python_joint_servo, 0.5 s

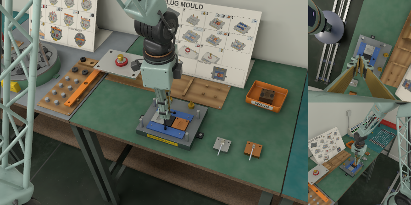R joints 13 22 131 0 26 65, 555 -123 908, 1 0 -100, 98 20 1, 3. Torso joints 34. Base. Camera -55 -458 1672, 60 36 -72, 44 -90 -9
arm.servo_j([0.233, 0.388, 2.291, 0.008, 0.458, 1.132])
arm.gripper.move(0.003)
torso.move(0.034)
base.move(0.000, 0.000, 0.000)

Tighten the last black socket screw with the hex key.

arm.servo_j([0.233, 0.388, 2.296, 0.008, 0.459, 1.962])
arm.gripper.move(0.000)
